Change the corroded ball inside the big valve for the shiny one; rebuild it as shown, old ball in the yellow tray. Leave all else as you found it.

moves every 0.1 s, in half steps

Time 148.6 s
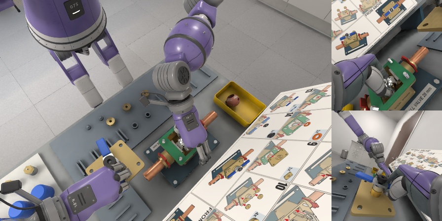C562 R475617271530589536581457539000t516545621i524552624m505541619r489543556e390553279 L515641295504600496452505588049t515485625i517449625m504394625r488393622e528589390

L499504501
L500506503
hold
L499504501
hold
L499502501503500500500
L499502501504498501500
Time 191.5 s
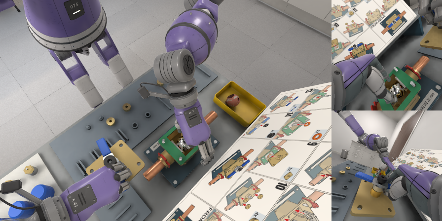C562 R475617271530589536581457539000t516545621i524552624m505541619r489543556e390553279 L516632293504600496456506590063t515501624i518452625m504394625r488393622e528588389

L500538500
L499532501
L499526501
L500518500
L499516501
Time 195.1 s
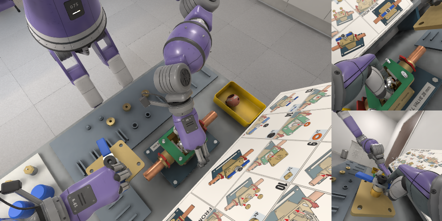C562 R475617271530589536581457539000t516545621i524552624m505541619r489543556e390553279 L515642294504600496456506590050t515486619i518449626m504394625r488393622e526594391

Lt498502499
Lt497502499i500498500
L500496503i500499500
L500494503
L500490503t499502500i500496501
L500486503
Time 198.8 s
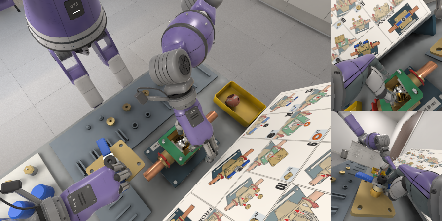C562 R475617271530589536581457539000t516545621i524552624m505541619r489543556e390553279 L516629293503600497443504582067t515498624i520439628m504394625r488393622e526589386

Li500489501
Li500488501
Li501484500
Li501483499
Li501487499
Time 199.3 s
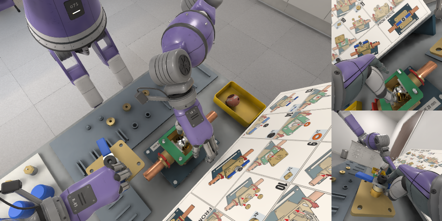C562 R475617271530589536581457539000t516545621i524552624m505541619r489543556e390553279 L516629293503600497443504582078t515499624i520419629m504394625r488393622e526589386

Lt500497500i500492499
Li500489498
Li500488498
Li500489498
Li501488497
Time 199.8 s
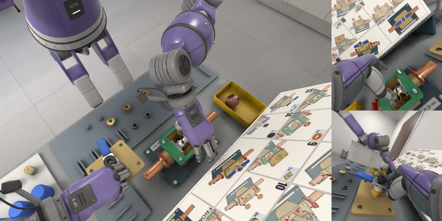C562 R475617271530589536581457539000t516545621i524552624m505541619r489543556e390553279 L516629293503600497443504582082t515496624i520405627m504394625r488393622e526589386

Li501489497
hold
hold
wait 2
L499508499
L496516496
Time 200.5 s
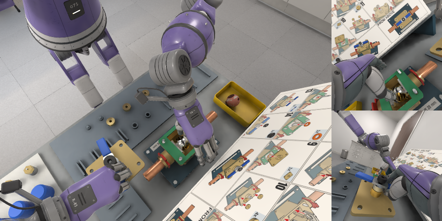C562 R475617271530589536581457539000t516545621i524552624m505541619r489543556e390552279 L516629293503600497443504582087t515496624i521395624m504394625r488393622e526589386

L496524496
L499528499
L500530500
L501526501
L500520500
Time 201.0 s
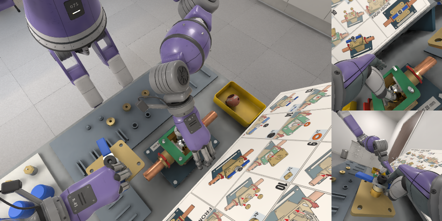C562 R475617271530589536581457539000t516545621i524552624m505541619r489543556e390553279 L516636292503600497443504582087t515496624i521395624m504394625r488393622e524592386

L500514500
hold
hold
Lt501501500
Lt501504500
L499500501t501503500
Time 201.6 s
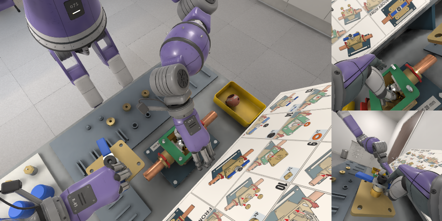C562 R475617271530589536581457539000t516545621i524552624m505541619r489543556e390553279 L516638292503600497443504582087t515496624i521395624m504394625r488393622e523593386

L499504501t501501500
L500510503
L503510506t501498501
L505510507t502496501
L505510507t503496501e506498505
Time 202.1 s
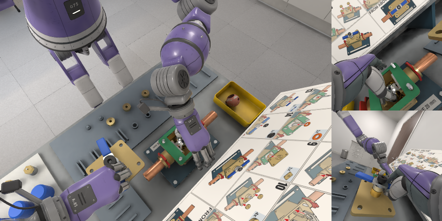C562 R475617271530589536581457539000t516545621i524552624m505541619r489543556e390552279 L517640292503600497443504582087t515496625i521395624m504394625r488393622e524593387

L502510507t502498500
L500500497t501499500
L498498496
Lt499500500
Lt498500500
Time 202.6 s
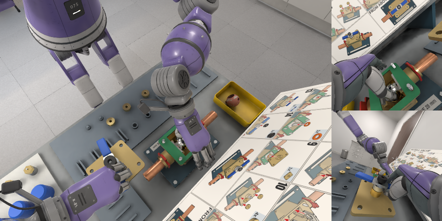C562 R475617271530589536581457539000t516545621i524552624m505541619r489543556e390553279 L517639292502600498443503582086t516495625i521395624m504394625r488393622e524592386

Lt497501499
Lt497501499
Lt496501499
Lt497499500
Lt497496500
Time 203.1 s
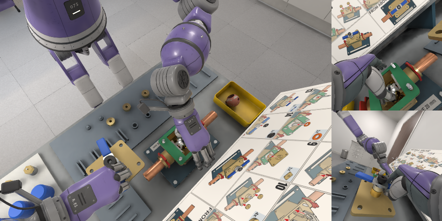C562 R475617271530589536581457539000t516545621i524552624m505541619r489543556e390553279 L516640292503600497443504582087t512495624i521395624m504394625r488393622e524592387

Lt498494500
Lt500493501
Lt502493501
Lt503494501
Lt503500500
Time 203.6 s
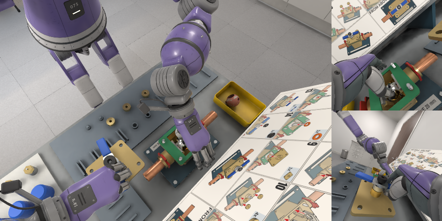C562 R475617271530589536581457539000t516545621i524552624m505541619r489543556e390553279 L517639292503600497443504582078t514487625i521395624m504394625r488393622e524592387

Lt503508500
Lt501509499
hold
Lt499506499
Lt498507499
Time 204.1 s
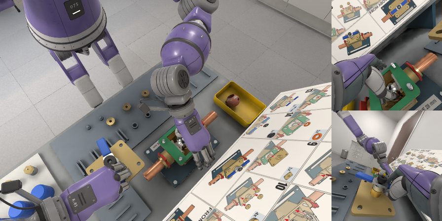C562 R475617271530589536581457539000t516545621i524552624m505541619r489543556e390553279 L517640292503600497443504582085t515494624i521395624m504394625r488393622e524592387

Lt498508499
L500500497500508500500
L500500494500518500500t501500500
L500500492500524500500t502495501
L500500492500526500500t503489501
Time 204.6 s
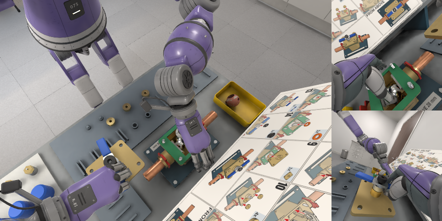C562 R475617271530589536581457539000t516545621i524552624m505541619r489543556e390553279 L517640291503600497450504586092t514501624i521395624m504394625r488393622e525591387

L501500493500524500500t502486501
L501498493499524501500t501488500
L498498493499524501500t499498500
L500500494499524499500t498506500
L500500494499524499500t498508500
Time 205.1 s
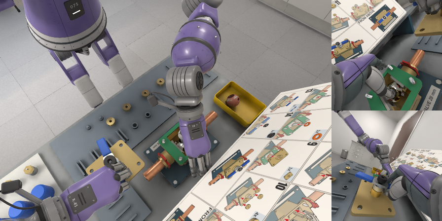C562 R475617271530589536581457539000t516545621i524552624m505541619r489543556e390553279 L516640289502600496473504596080t516489625i521395624m504394625r488393622e527589388

L498498493500524500500t499507500
L500498494500516500500t499507499
Lt498505499
Lt498502500
Lt498499500
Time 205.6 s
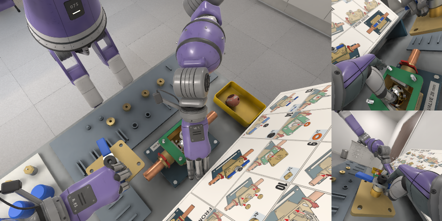C562 R475617271530589536581457539000t516545621i524552624m505541619r489543556e390553279 L516639288502600496484504599088t515497624i521395624m504394625r488393622e528588387

Lt499498500
Lt499497500
L500498503t500497500
L499494504
L499488504t501500500
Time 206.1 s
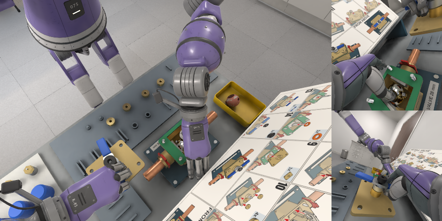C562 R475617271530589536581457539000t516545621i524552624m505541619r489543556e390553279 L516639288502600496484504599085t515494624i521395624m504394625r488393622e528588388

L500484506t501503500
L499484507t501505499
L499484507t500507499
L499482507t499507499
L499484507t498506499
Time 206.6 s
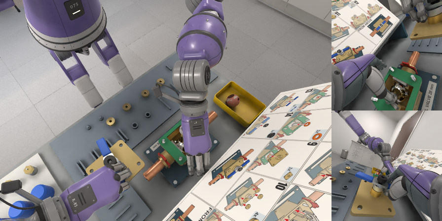C562 R475617271530589536581457539000t516545621i524552624m505541619r489543556e390553279 L516635290501600496484504599091t516500624i521395624m504394625r488393622e529587389

L499484504500490500500t498499501
L497486503503474500500t497493501
L493490502503466500500t498488501
L490494502500464500500t500495500
L492498503499462499500t501500500
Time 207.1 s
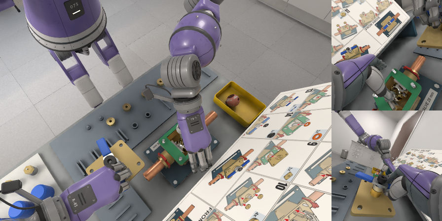C562 R475617271530589536581457539000t516545621i524552624m505541619r489543556e390553279 L515632290502600497466503594084t513493624i521395624m504394625r488393622e528588387

L492500503500462500500t501503500
L497502503499462501500
L502504504499466501500e486506485
L503504506500476500500t501501500
hold
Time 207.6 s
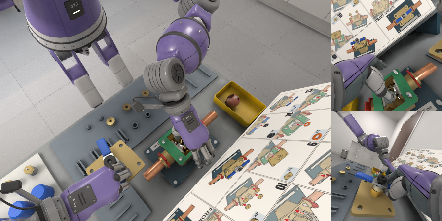C562 R475617271530589536581457539000t516545621i524552624m505541619r489543556e390553279 L515632291502600497436504577086t515495624i521395624m504394625r488393622e524590383

L499500501500498500500
hold
hold
hold
hold
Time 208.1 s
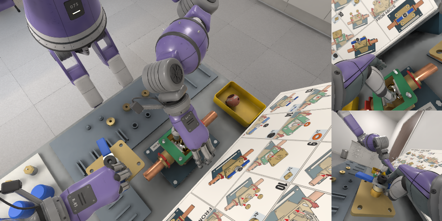C562 R475617271530589536581457539000t516545621i524552624m505541619r489543556e390553279 L515633291502600497435504576087t515496624i521395624m504394625r488393622e523590383

hold
hold
hold
hold
hold
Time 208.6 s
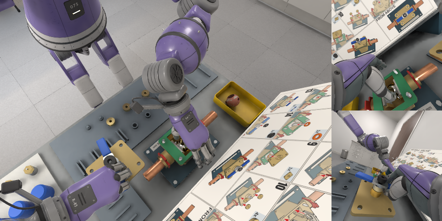C562 R475617271530589536581457539000t516545621i524552624m505541619r489543556e390553279 L515633291502600497435504576087t515496624i521395624m504394625r488393622e523590383

hold
L499504501
L499508501
L496510502
L496510502500502497500
L496510502
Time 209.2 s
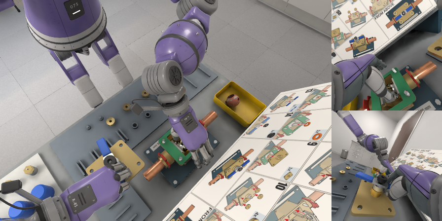C562 R475617271530589536581457539000t516545621i524552624m505541619r489543556e390553279 L514635292503600497436504577087t515496624i521395624m504394625r488393622e523591383

L497510500500500500500
L497512500
L499512501
L500512500
L500510500
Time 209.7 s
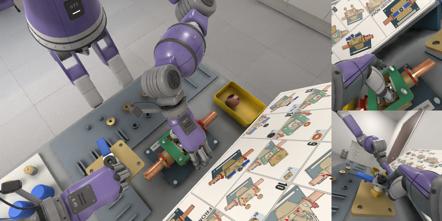C562 R475617271530589536581457539000t516545621i524552624m505541619r489543556e390553279 L514637292503600497436504577087t515496624i521395624m504394625r488393622e522593384

L501510501
L504508501
L507508501
L509508502t499498500
L509510502t497497500
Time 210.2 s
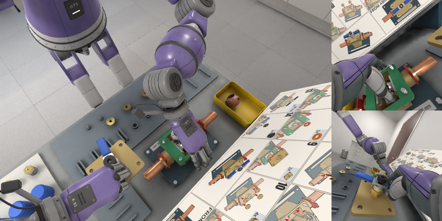C562 R475617271530589536581457539000t516545621i524552624m505541619r489543556e390553279 L515640292503600497436504577089t516498624i521395624m504394625r488393622e522593384

L510510501t495497500
L513510501t494496500
L513510501t493495500
L511508499
L510504498
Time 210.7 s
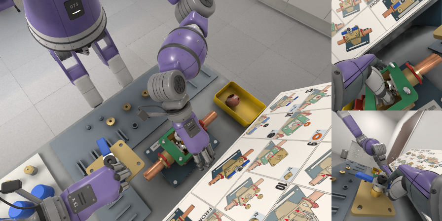C562 R475617271530589536581457539000t516545621i524552624m505541619r489543556e390553279 L517642292503600498436503577091t509500623i521395624m504394625r488393622e522594385

L507502498t501494500
Lt503494501
Lt505494501
Lt506494501
L500498503t507494501
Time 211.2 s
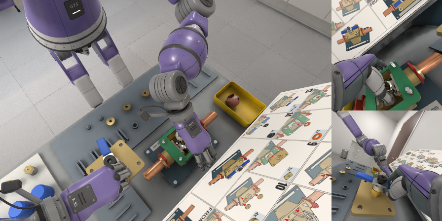C562 R475617271530589536581457540000t516545621i524552624m505541619r489543556e390553279 L518643292503600498436504577093t512502623i521395624m504394625r488393622e522594385

L496498507t507494501
L493494510t506495501
L493488510
L496480507t500497500
L497472503t498498500e510484498
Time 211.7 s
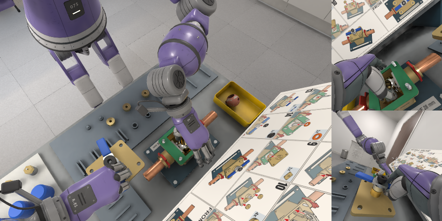C562 R475617271530589536581457539000t516545621i524552624m505541619r489543556e390553279 L516639294503600497436504577087t517496624i521395624m504394625r488393622e523594387

L499460501501506501500
L497450500501518501500
L496450502506526505500
L493450502509532508500
L496460502511532512500
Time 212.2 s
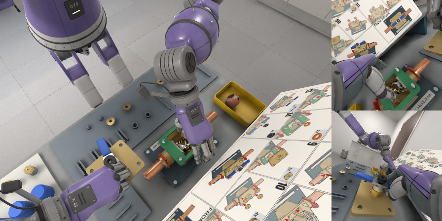C562 R475617271530589536581457539000t516545621i524552624m505541619r489543556e390553279 L515627294499600502453498588086t516495624i521395624m504394625r488393622e528587387

L499470501511530512500
L500482500508522510500
hold
hold
Lt500498500i499503501m500505500r500505501
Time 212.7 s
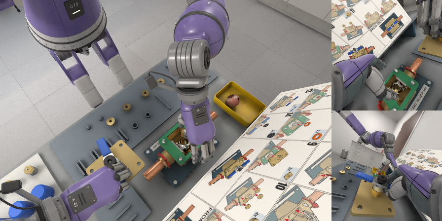C562 R475617271530589536581457539000t516545621i524552624m505541619r489543556e390553279 L515624294494600507464491593086t516495624i521395624m504394625r488393622e530583386

Lt502473488i495539504m501550482r501549490
Lt504461468i496551502m502562453r502567457
Lt504468460r502550444
Li500518497m501513474
Lt501498486i500509498m501502493r501499486
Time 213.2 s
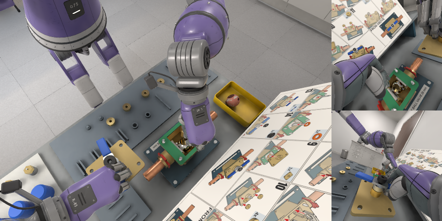C562 R475617271530589536581457539000t516545621i524552624m505541619r489543556e390552279 L515624294494600507464491593000t520455585i517448626m506457579r490460568e529583386

Lt501500494i500506498m500500495r500499496
Li500503499
Rt502526486 Lm500500497
Ri494479488m498493494 Lt500498501m500502499r500503500
Lt501486508m500503504r500501506
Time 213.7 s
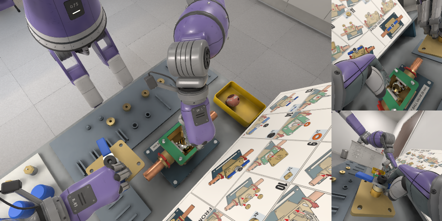C562 R475617271530589536581457539000t516545621i524552624m505542619r489543556e390552279 L515624294494600507464491593000t521454582i517452625m506458575r490461567e529583386

Rm499492494 Lm499497510r500498509
Rt501526487i494478488m499490493 Lt500496512m499496510r499498509
Lt498512518m499495510r499497509
Rm499492494 Lt498515518m500494510r499496509
Rm499493495 Lt498515516m500493510r499495509
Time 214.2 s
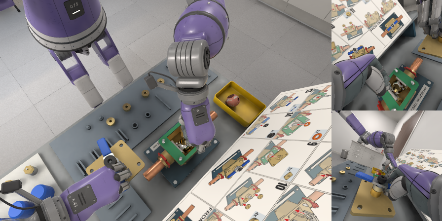C562 R475617271530589536581457539000t516545621i524552624m505541618r489543556e390552279 L515624294494600507464491593000t519460605i517450625m505452591r489457582e529583386

Lt498514513m500492509r500494509
Lt498513511m500491509r500493509
Lt498511509m500490508r500492509
Lt498509507m500490508r499491508
Lt498508506m500489507r500491508
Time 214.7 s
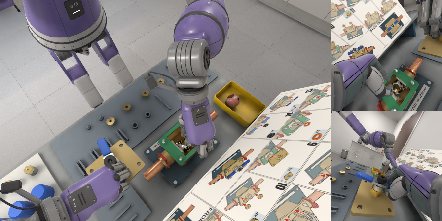C562 R475617271530589536581457539000t516545621i524552624m505541619r489543556e390552279 L515624294494600507464491593019t516478621i517452625m505437606r488445597e529583386

Lt499507504m500488506r500490507
Lm499491505r500492506
Lt500503501m499508502r500507502
Rt501527486m499492493 Lm500500504r500499504
Lm500487504r500488505
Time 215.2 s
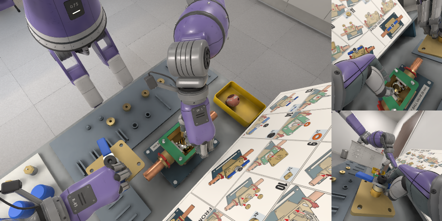C562 R475617271530589536581457539000t516545621i524552624m505541618r489543556e390552279 L515624294494600507464491593028t515484624i517452625m504431613r488439605e529583386

Lm500486505r500487506
Rm499492494 Lm500485503r500486505
Lm500485502r500486503
Lm500484501r499485502
Lm500488501r499488502
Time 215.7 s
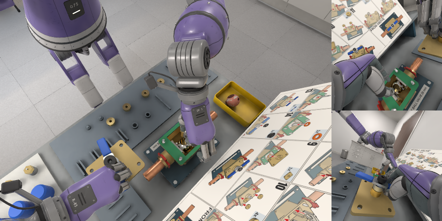C562 R475617271530589536581457539000t516545621i524552624m505541618r489543556e390552279 L515624294494600507464491593042t515485624i517452625m504404618r488414612e529583386

Lm500492502r500492502
Lm500494502r500495502
Lm500495502r500495502
Lm500495501r500495502
Lm500495501r500495502
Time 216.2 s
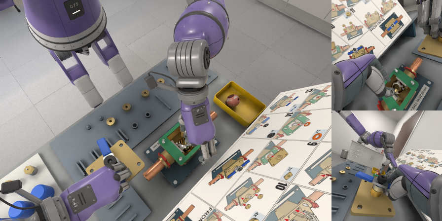C562 R475617271530589536581457539000t516545621i524552624m505541618r489543556e390552279 L515624294494600507464491593047t515485624i517452625m504394621r487404616e529583386

Lm500495501r500495502
Lm500495501r500495501
Lm500495501r500495501
Lm500495500r499494501
Lm500494500r499495501
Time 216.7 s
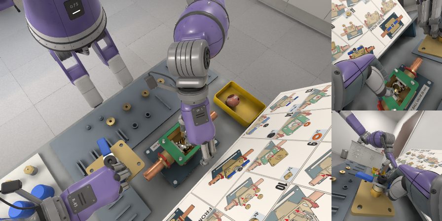C562 R475617271530589536581457539000t516545621i524552624m505541618r489543556e390552279 L515624294494600507464491593051t515485624i517452625m504385622r487395618e529583386

Lt500496500m500494500r500496501
Lm500495500r500494500
Lm500495500r500494499
Lr500493499
Lr500494499
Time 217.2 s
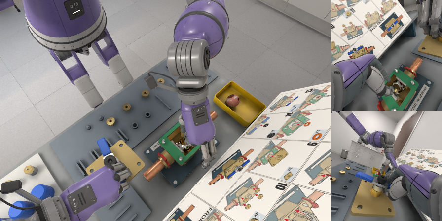C562 R475617271530589536581457539000t516545621i524552624m505541618r489543556e390552279 L515624294494600507464491593052t515481624i517452625m504377622r487387618e529583386

Lr500495499
Lr499495499
hold
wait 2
L500510508507492498500
L499524516515484498500
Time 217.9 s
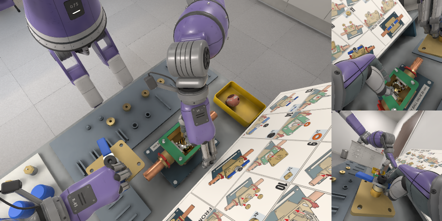C562 R475617271530589536581457539000t516545621i524552624m505541618r489543556e390552279 L515625295494599509462490592052t515481624i517452625m504376622r486379616e529583386

L496532513513482501500
L495534509509486502500
L496534507504492501500
L497528506
L499516504
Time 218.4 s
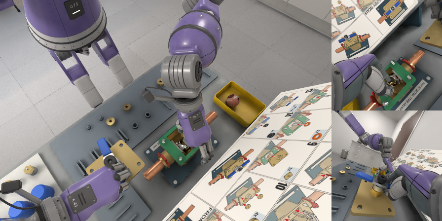C562 R475617271530589536581457539000t516545621i524552624m505541618r489543556e390552279 L514633298492598515453483587052t515481624i517452625m504376622r486379616e527587385

hold
hold
L500502500
L499508501e501496499
L499510501
L501510501
